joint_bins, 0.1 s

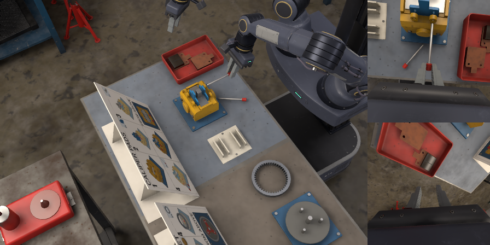R joints 64 30 79 94 125 -70 -104, 497 -340 169, 30 0 -95, 78 58 25, 34. L joints -24 45 38 102 118 -65 91, 394 -89 95, 33 1 -94, 1 -100 0, 12. Torso joints 445. Base. Camera 915 702 1367, -18 -47 -86, -88 47 -7

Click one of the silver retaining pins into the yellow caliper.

128 128 128 128 128 128 128 80 128 129 128 127 128 128 127 0 128 128 128 128
